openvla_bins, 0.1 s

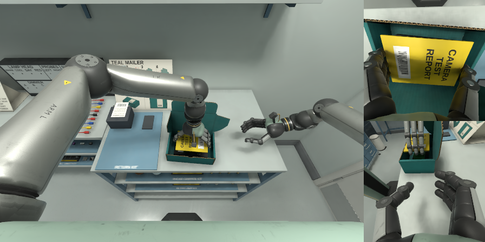R 304 61 687, -88 28 38, 1 -79 61, 44, tips 0 -32 145, 23 30 146, 0 30 146, -23 30 147. L 50 95 701, 2 61 79, -100 -7 7, 126, tips 0 83 140, 23 -80 143, 0 -80 143, -23 -79 143. Base. Head 0 52. Camera 1559, 0 -61 -79

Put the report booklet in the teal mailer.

128 128 128 128 128 128 89 128 128 128 128 128 128 128 128 128 128 128 128 128 131 134 128 128 128 255 128 128 128 128 128 128 128 128 128 128 128 128 128 128 128 128 128
